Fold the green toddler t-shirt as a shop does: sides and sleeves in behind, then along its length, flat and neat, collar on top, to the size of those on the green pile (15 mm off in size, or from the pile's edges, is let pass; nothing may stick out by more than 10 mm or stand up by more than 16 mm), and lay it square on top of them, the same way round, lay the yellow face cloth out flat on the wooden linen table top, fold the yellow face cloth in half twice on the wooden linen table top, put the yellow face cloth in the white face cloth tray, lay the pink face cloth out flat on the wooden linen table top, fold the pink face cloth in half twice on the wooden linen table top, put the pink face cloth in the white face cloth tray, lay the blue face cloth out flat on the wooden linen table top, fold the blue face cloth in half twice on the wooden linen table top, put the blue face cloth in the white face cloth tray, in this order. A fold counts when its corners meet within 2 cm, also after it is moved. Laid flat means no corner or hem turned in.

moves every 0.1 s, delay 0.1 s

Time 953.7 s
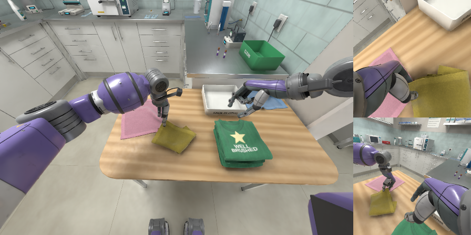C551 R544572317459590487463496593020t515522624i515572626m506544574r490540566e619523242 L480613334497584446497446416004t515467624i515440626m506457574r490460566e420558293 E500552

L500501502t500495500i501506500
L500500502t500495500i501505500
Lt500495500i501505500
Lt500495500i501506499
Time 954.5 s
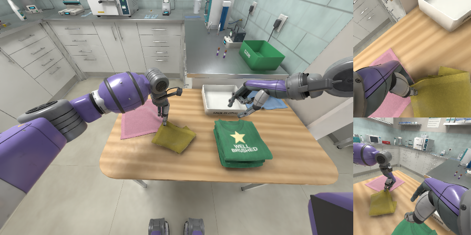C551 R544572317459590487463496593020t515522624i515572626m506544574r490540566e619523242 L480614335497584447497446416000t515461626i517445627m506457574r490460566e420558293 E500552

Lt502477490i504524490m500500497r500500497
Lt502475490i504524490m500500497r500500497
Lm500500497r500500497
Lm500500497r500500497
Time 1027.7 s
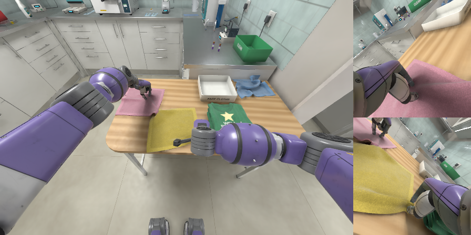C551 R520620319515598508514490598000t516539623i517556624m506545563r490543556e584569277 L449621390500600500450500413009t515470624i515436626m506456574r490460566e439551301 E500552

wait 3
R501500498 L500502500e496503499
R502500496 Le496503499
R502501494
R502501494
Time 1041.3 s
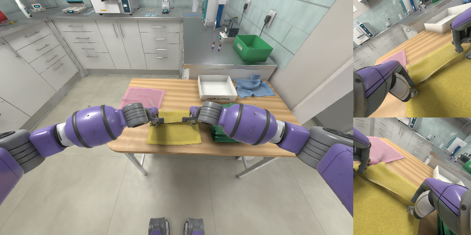C551 R513622339491600500497500600000t516539623i516557624m507545563r490544555e585566279 L469621338509600500498500400000t516462623i516443624m507455563r490457556e398564276 E500552

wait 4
Rt502515494
hold
hold
hold
R501499502 L500498502
R501493503 L499492503
R501487505 L499487505
R501482506 L499483506
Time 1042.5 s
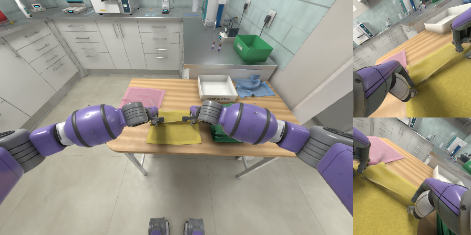C551 R514621340492600499497500600000t516539623i516557624m507545563r490544555e585565279 L469620338509600499498500400000t516462623i516443624m507455563r490457556e398564276 E500552

R501481507 L500482507
R500480509 L500480509
R500480510 L500479511
R500479512 L500479512
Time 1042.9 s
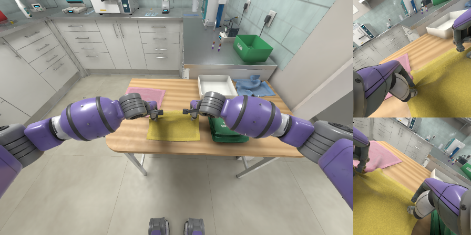C551 R514613342492600499497500600000t516539623i516557624m507545563r490544555e585562281 L468613341509600500498500400000t516462623i516443624m507455563r490457556e398561278 E500552

R500480514500500501500e498488508 L500480514500501500500
R500480516e497487509 L499480516500501499500
R500481518500500501500 L499481518
R499483519 L500483518
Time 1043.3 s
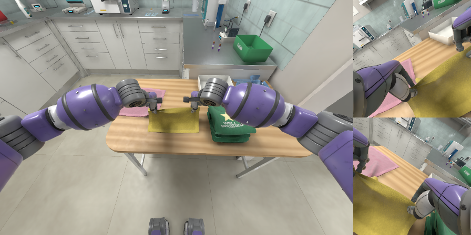C551 R514605348491600500497500600000t516539623i516557624m507545563r490544555e584558284 L468604347509600500497500400000t516462623i516443624m507455563r490457556e399557281 E500552

R499483520500500501500 L500483519500501499500e505489510
R500485519 L499484520501501499500e505489509
R500486518502500501500 L499486519502501500500
R500486518504500500500 L500487517503500500500
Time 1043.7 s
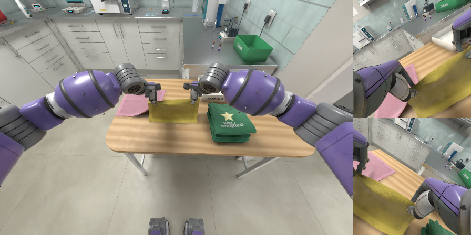C551 R514598356490599499497501600000t516539623i516557624m507545563r490544555e582554288 L468598355510599500496500400000t516462623i516443624m507455563r490457556e401553285 E500552

R500489516504500500500 L500488516504500500500i503515494
R499490516504500500500 L499490516504500500500
R499492514503500500500 L499492514504500500500
R500493512503500500500 L500493511
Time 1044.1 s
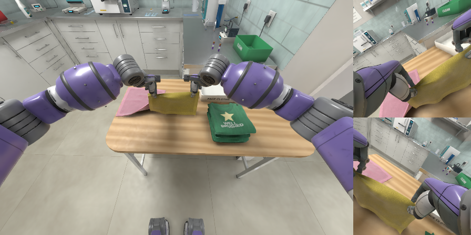C551 R513593363489599504497496600000t516539623i516557624m507545563r490544555e579553290 L468593362510599504496504400000t516461623i517443624m507455563r490457556e403552287 E500552

L500496507502500500500
R500499502
hold
hold
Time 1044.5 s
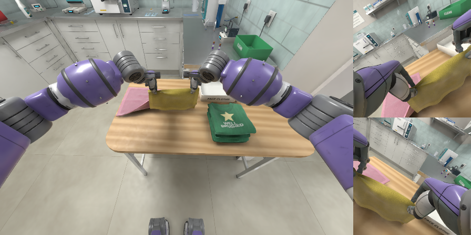C551 R513591366489599506497493600000t516539623i516557624m507545563r490544555e578552291 L468591365510599507496507400000t517461623i517443624m507455563r490457556e404551288 E500552

hold
hold
hold
hold
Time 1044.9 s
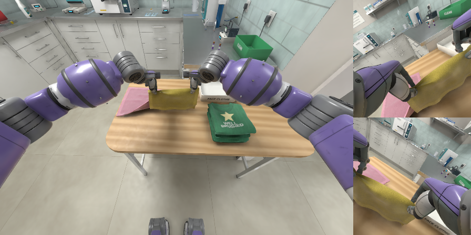C551 R513591366489599506497493600000t516539623i516557624m507545563r490544555e578552291 L468591365510599507496507400000t517461623i517443624m507455563r490457556e404551288 E500552

hold
hold
hold
hold
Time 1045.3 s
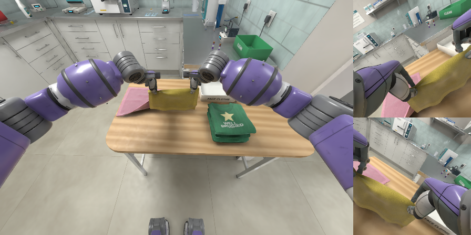C551 R513591366489599506497493600000t516539623i516557624m507545563r490544555e578552291 L468591365510599507496507400000t517461623i517443624m507455563r490457556e404551288 E500552

hold
hold
hold
hold
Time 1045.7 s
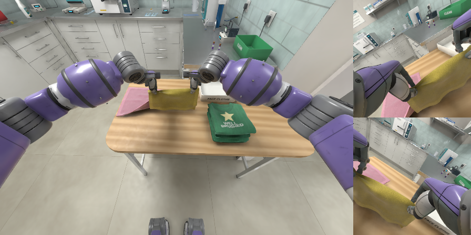C551 R513591366489599506497493600000t516539623i516557624m507545563r490544555e578552291 L468591365510599507496507400000t517461623i517443624m507455563r490457556e404551288 E500552

hold
hold
hold
hold
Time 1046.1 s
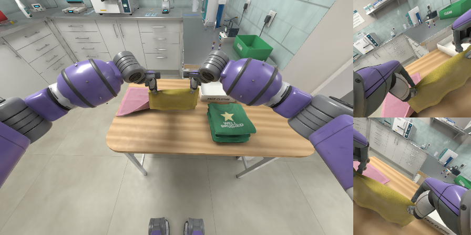C551 R513591366489599506497493600000t516539623i516557624m507545563r490544555e578552291 L468591365510599507496507400000t517461623i517443624m507455563r490457556e404551288 E500552

hold
hold
hold
hold
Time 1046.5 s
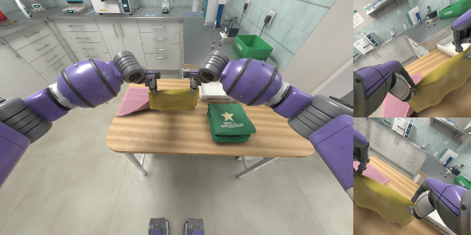C551 R513591366489599506497493600000t516539623i516557624m507545563r490544555e578552291 L468591365510599507496507400000t517461623i517443624m507455563r490457556e404551288 E500552

R500501497502500500500 L500502497502500500500
R500503494504500500500 L500503494504500499500
R500505492506500500500 L500505491506500499500
R500505491507500500500 L501505490507500499500
R500506490508500499500 L500506490507500500500
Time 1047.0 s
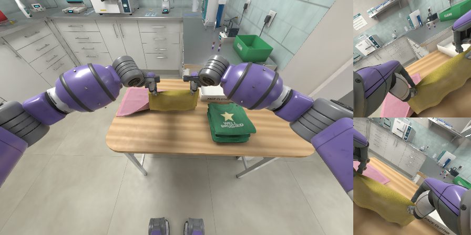C551 R513592365489599511497488599000t516540622i516557624m507545563r490544555e580554289 L468592363511599512496512401000t517461623i517443624m507455563r490457556e402553286 E500552

R500506488509501499500e509507491 L500507489508500500500
R500507487509501500500 L500508487509500500500
R500507487509500500500 L501508486509500499500e491509488
R500509486508500500500 L501509486508500499500e491508488
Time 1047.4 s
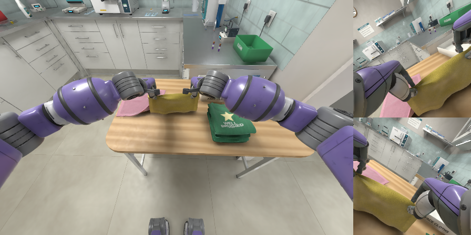C551 R513594360490597523497476597000t516540622i516557624m507545563r490544555e584557285 L468595359511597523496524403000t517461623i517443624m507455563r490457556e399557281 E500552

R500509486508500500500 L501509486508500499500
R500510486508500500500 L501510486508501499500
R501511485508500500500 L500512485508501499500
R500512485508500500500 L500512485508501499500
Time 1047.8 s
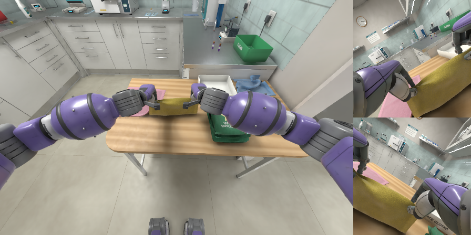C551 R513598355490593534497465594000t516540622i516557624m507545563r490544555e587562280 L468598354513593534496535406000t517461623i517442625m507455563r490457556e396561276 E500552

R500512485508500499500 L500512485508501499500
R501513485508501499500 L500512485508501500500
R501513485508501500500 L500513484508500500500
R501513484508500500500e503511486 L501513484508500499500
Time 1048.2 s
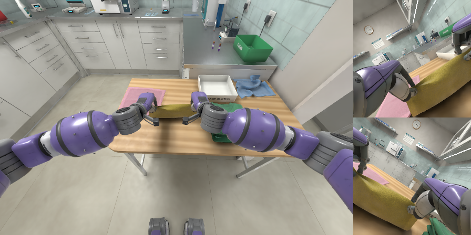C551 R514603348491588546498453588000t516540622i516558624m507545563r490544555e589569273 L468603347514588546495547412000t517460622i517442625m507455563r490457556e393567267 E500552

R500512484508500500500e503509487 L501512484508501499500
R500512484508500500500 L501512484508501499500
R500514483508500500500 L500513484508501499500
R501513484507500500500 L500513484507501499500
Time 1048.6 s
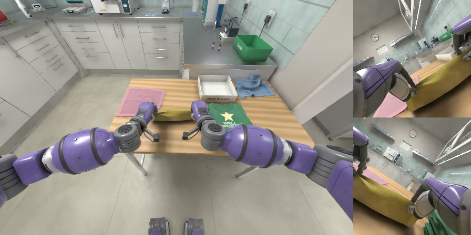C551 R514608343491583555497445583000t516540622i516558624m507545563r490544555e589572269 L469608342516583554495555417000t517460622i517442625m507455563r490457556e392571262 E500552

R501513484507500500500 L501513484507501499500e498508487
R501512485507500501500 L501512485507501499500
R501511486506500501500 L501510486506501499500
R501510486506500500500 L500510486505501499500
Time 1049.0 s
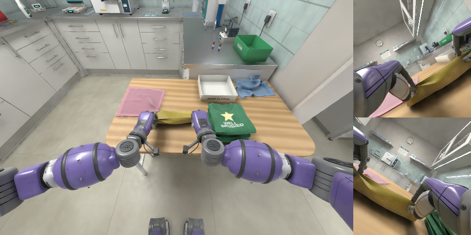C551 R514612337491577563498437577000t516540622i516558625m507545563r490544555e590577263 L469612336518577562495563423000t517460622i517442625m507455563r490457556e392575256 E500552

R501509487505500500500 L500509487505501499500
R500508488504500500500e499504494 L500508488505500499500
R501506489504500500500 L501506488504500500500i502517493
R501505490504500500500 L501505489503500500500
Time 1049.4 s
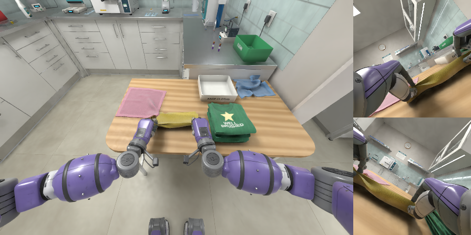C551 R514616332490573568498431573000t516541622i516558625m507545563r490544555e590580259 L469616330519572567495569428000t517459622i517441625m507455563r490457556e392577251 E500552

R501505491503500500500 L501504491503500500500
R499503494 L500503495
R499501498 L500501498
hold
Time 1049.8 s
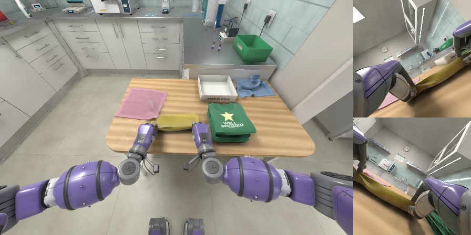C551 R514617328490569571498428570000t516541622i516558625m507545563r490544555e590581257 L469617327519569570495572430000t516459622i516441625m507455563r490457556e392579249 E500552

hold
hold
R500499501 L500499501
R500498502t501513495 L500499502
R500497502t501509498i502488496m500500502r500499502 L500498503t500491497i502513495m500500502r500500502
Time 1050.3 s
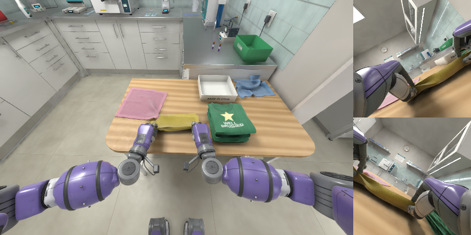C551 R514617329490570571498428570000t515541622i516558625m507545563r490544555e590581257 L469617327519569570495571430000t516459622i516441625m507455563r490457556e392579249 E500552

R500497502t500498501i500497499m500499507r500499505 L500498503t500502501i501503499m500501504r500502506
R500497503t500491502i500504500r500497507 L500497502t499509502i500497500m499501510r500503507
R500498503t500491502i500504501m499499509r500499506 L500497502t499510502i499496501m499501506r500501506
R500498502t500488502i499508501r500499505 L500497502t499512502i499492501r500500505
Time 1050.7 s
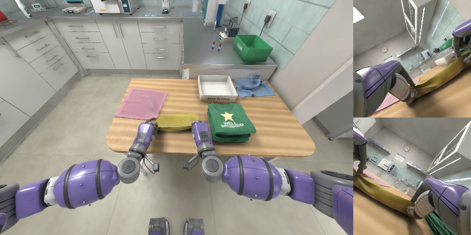C551 R514616330490570571498428570003t515534624i516561625m506543570r490541562e590580257 L469616328519569570495571430004t515467624i516439625m506457571r490460563e392579249 E500552

R500498501t500495500i499504500r500499504 L500497502t500505500i499496500m500500502r500500503
R500497497t500496500i500503500 L500498498t500503500i500497500
R500498493t500500499i500501500 L500499493i500499500m500500502
R500499490t500499500i500502500 L500499489i500499500m500500502
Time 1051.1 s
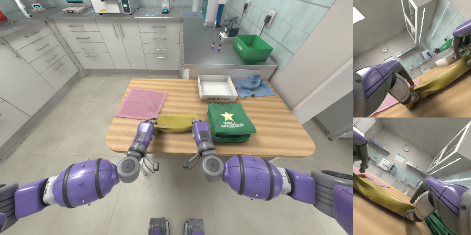C551 R514615329490570571498428570011t515528624i516565625m506543574r490540566e590580257 L469615328519569570495571430012t515472624i515434625m506457573r490460566e392578249 E500552

R500499489t499498500i499502500 L500499488t500501500i500499500
R500499489 L501499489
R500498490t500499500 L500498491
R500492494495500500500e505494503 L499492495495504501500
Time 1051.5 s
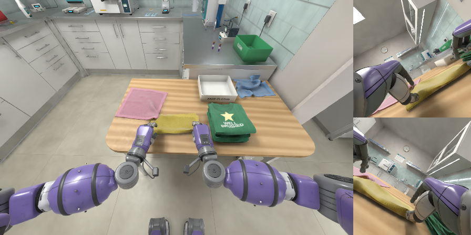C551 R514615325490570571498428570013t515527624i515567625m506543574r490540566e591581255 L470615323519569570495572430014t515473624i515433626m506457574r490460566e391578247 E500552

R500485498490499499500 L499485498490508501500
R500480501488498499500 L499480501488510502500e481470512
R500480501487497499500 L499480501487511502500
R501480500487497499500 L500480501487511502500
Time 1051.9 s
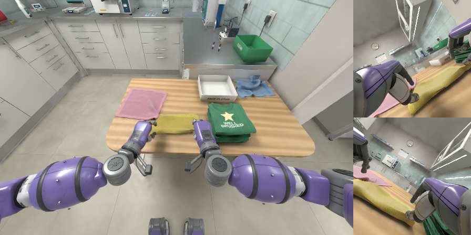C551 R514609324490578562496438578013t515527624i515567625m506543574r490540566e593577257 L469609322524578558486562423014t515473624i515433626m506457574r490460566e386571249 E500552

R500480500487497499500 L500480501487511501500
R500480500487498499500 L499480501487511501500
R500482501488498499500 L499482500488510502500
R500488501492498499500 L500488500492506501500
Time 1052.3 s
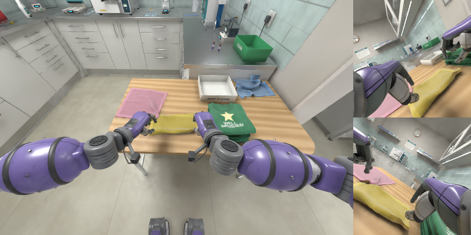C551 R514601323489588546492453588013t515527624i515567625m506543574r490540566e596571262 L469601322530587539472547416014t515474624i515433626m506457574r490460566e380559253 E500552

R500496500
hold
hold
R500500506499499499500
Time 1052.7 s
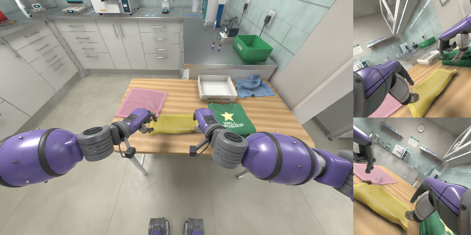C551 R514600323489590541490458590013t515527624i515567625m506543574r490540566e597568264 L469600322531589533469542415014t515474624i515433626m506457574r490460566e379554255 E500552

R500500513497498497500t500501500i500499500e499492511
R501501518496497495500
R501502521495495494500t500502500i500498500
R502503523494495493500t500504499i500496499r500500499
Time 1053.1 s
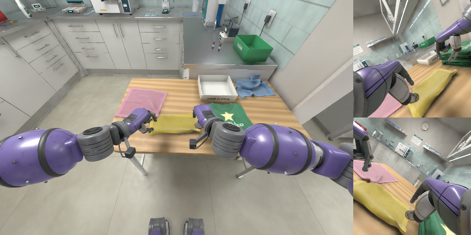C551 R515600329493593536484463592012t515528624i515566625m506543574r490540566e596565269 L469599322531589533469542415014t515474624i515433626m506457574r490460566e379554255 E500552

R502504524494494492500t500502500i500498500r500501500
R503507525494494491500t500503499i500497499r500500499
R503508525493494491500t501507498i501493498m500500498r500500498
R503509525493494491500t500499500i499500500m500501500r500500501e491488517
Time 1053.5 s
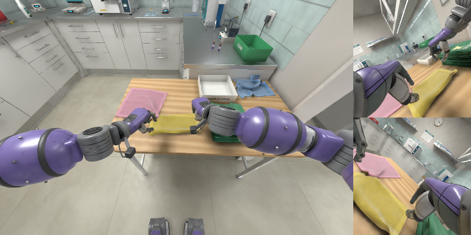C551 R516603339502596527473475593005t515532623i516561624m506543573r490540565e593561275 L469599322530589533469542415014t515474624i515433626m506457574r490460566e379554255 E500552

R504510524493493491500t500503500i500497500m500500499r500500499e491487517
R504511523493493491500t499497502i499503502m500500502r500500501
R505513522494493491500t500500501i500499500m500500501
R506515521495493492500t500507499i501493498m500500499r500500499
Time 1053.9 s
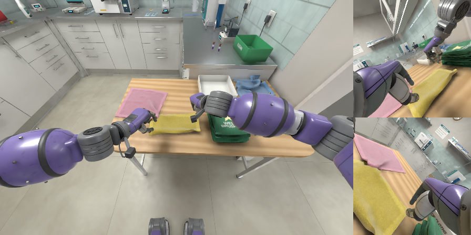C551 R518607348512598518461488591006t515532624i515562625m506543574r490540565e589557281 L469599322531589533469542415014t515474624i515433626m506457574r490460566e379554255 E500552

R507518518495494492500t500501500i500499500m500501500r500500501
R506519513495494493500i500502501m500500501
R504519509496495494500
R502518504498497496500
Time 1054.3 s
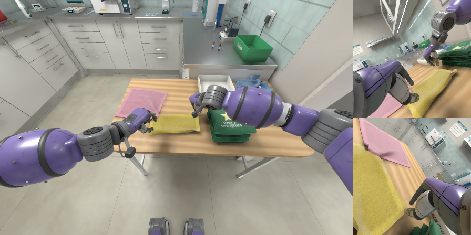C551 R521615354521597513453499588004t515533624i516560625m506543574r490540566e585556285 L469599322530589533469542415014t515474624i515433626m506457574r490460566e379554255 E500552

R500517501
R500512499
hold
hold
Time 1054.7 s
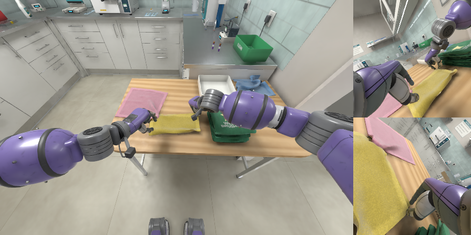C551 R521620354522597512452500588004t515533624i516561626m506543575r490540566e583558285 L469599322531589533469542415014t515474624i515433626m506457574r490460566e379554255 E500552

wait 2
R501501501
R501502502
R501502502
R500502501
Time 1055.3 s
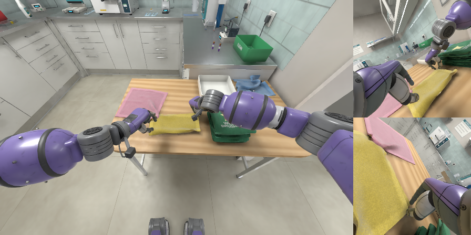C551 R522620354522597512452500588004t515533624i516561626m506543575r490540566e583559285 L469599322531589533469542415014t515474624i515433626m506457574r490460566e379554255 E500552

hold
R501502500
hold
R501502501i500499500
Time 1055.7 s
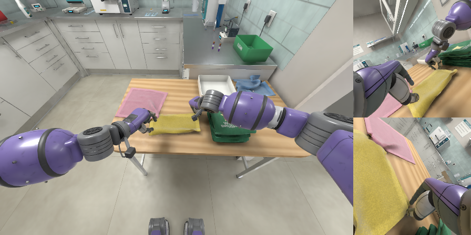C551 R522621355522597513452500588004t515533624i516561626m506543575r490540566e583559285 L469599322531589533469542415014t515474624i515433626m506457574r490460566e379554255 E500552

Rt500504499i500495499m500500499r500500499
R499502502t501509497i501491497m500500497r500500497
R499501502t501511497i502489497
R499501502i501492497m500500497r500500497
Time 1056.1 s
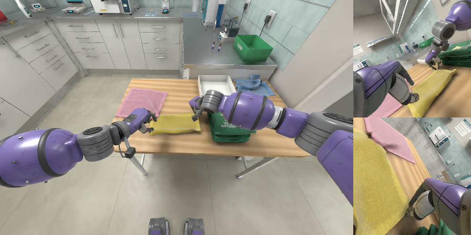C551 R522621355522597513452500588000t515538623i516554624m506543573r490540564e583559285 L469599322531589533469542415014t515474624i515433626m506457574r490460566e379554255 E500552

R499500502m500500497r500500497
R499500502t500504499m500500497r500500497
R499501502m500500497r500500497
R499501502m500500497r500500497
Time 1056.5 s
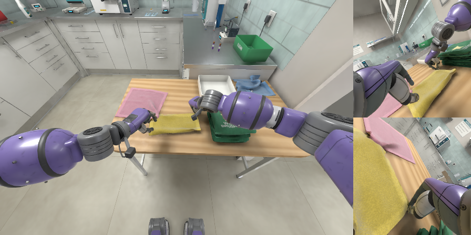C551 R521622356522597512452500588000t515540622i517552623m506544570r490540561e582559285 L469599322531589533469542415014t515474624i515433626m506457574r490460566e379554255 E500552

Rt501505499i501496499m500500497
R500501501m500500497r500501498
Rt501506498m500500497r500501498
Ri501495498
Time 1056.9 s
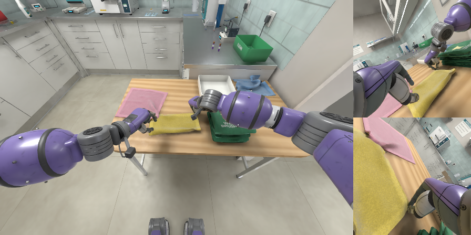C551 R521622356522597513452500588000t515541623i517552624m506544564r490541557e582559285 L469599322531589533469542415014t515474624i515433626m506457574r490460566e379554255 E500552

Rm500501498r500501499
hold
R500499500r500501499
R500493500r500501499
R500487500t501505499
R501479500499500501500t501503499i500497499
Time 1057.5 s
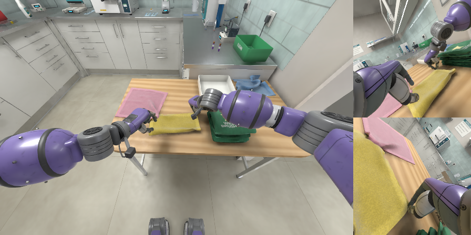C551 R521620356522597513452500588000t515541622i518552623m506545563r490543556e582559285 L469599322531589533469542415014t515474624i515433626m506457574r490460566e379554255 E500552

R501474501498499503500t500492502i498508502m500499508r500498507
R504469503498500504500
R507466504497500505500i499507501r500499506
R509465504496500506500t500495500i499505500r500499505
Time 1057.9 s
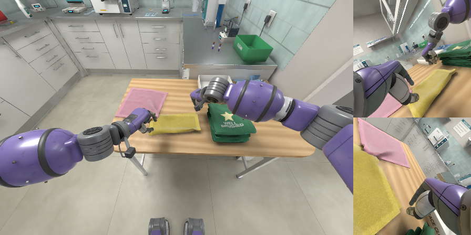C551 R522609357518598510452500588001t515535624i516559625m506544570r490541562e585555286 L469599322531589533469542415014t515474624i515433626m506457574r490460566e379554255 E500552

R511466505496499507500t500497500m500500502e513480498
R513469505495497508500t500497500i499503500m500500502
R515471506494496510500t500497500i500503500m500500502
R517475505493496510500m500500502
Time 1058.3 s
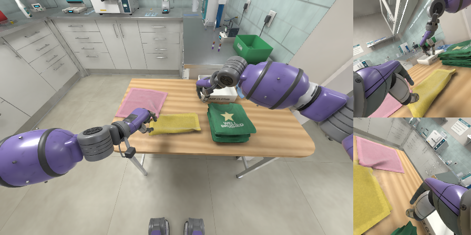C551 R526596359508600504449500586007t515531624i515562625m506544573r490540566e590547285 L469599322531589533469542415014t515474624i515433626m506457574r490460566e379554255 E500552

R518477504494496509500t500497500i500503500
R519480504495497508500
R518482504495497508500
R516487504496497507500
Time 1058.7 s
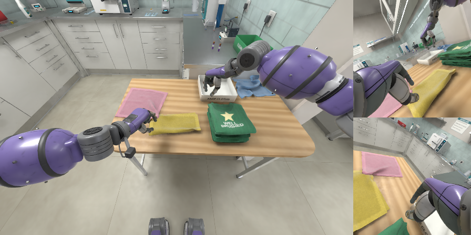C551 R533587360495600496445500584011t515528624i515565625m506544574r490540566e594543283 L469599322531589533469542415014t515474624i515433626m506457574r490460566e379554255 E500552

R514490503497497506500
R508495501
R504498501499500501500
hold
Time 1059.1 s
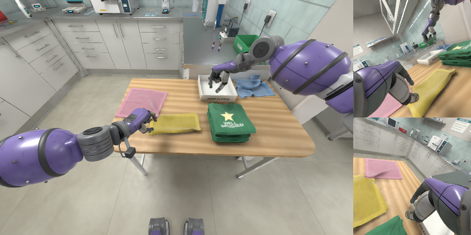C551 R538583361489599493442500582012t515528624i515565625m506544574r490540566e595542282 L469599322531589533469542415014t515474624i515433626m506457574r490460566e378554255 E500552

R500500500
L500500500500501500500t500501500i499498500
L502500502499503501500
L504500504499506503500t500502500i500498500
L506500507498509504500t500503500i500498500
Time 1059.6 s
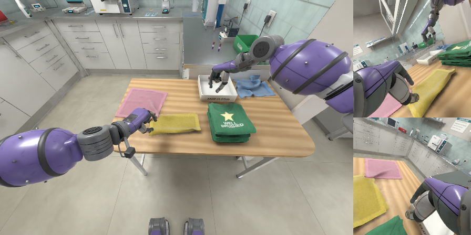C551 R538583361489599492443500582012t515528624i515565625m506544574r490540566e595542282 L470600322531589533468542415015t515474624i515432626m506457574r490460566e379554255 E500552

L506500508498511504500t500502500
L507500509498512505500t500503500i500497500
L508501508497513505500
L510500509497514506500t500505500i500495500
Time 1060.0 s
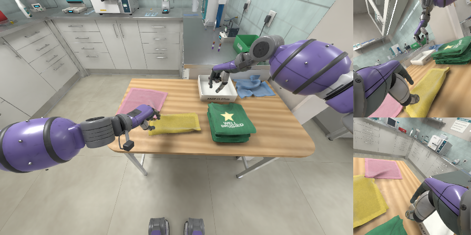C551 R538583361489599492443500582012t515528624i515565625m506544574r490540566e595542282 L473600325529592525451537421019t515477624i515429626m506457574r490460566e380549262 E500552

L510501510497514506500t500502500i499498500
L511501511497515506500t501505500i500495500
L511502511496517507500t500502500i500499500
L512502511496517507500t500506500i500494500
